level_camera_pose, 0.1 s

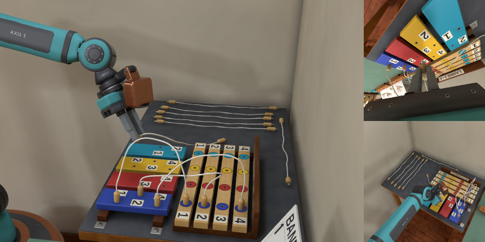R -115 511 987, 44 83 -34, 61 0 79, 13. Base. Camera 642, 0 43 90, 100 0 0
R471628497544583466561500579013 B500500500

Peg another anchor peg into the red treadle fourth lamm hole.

R481629484549573453569500573000
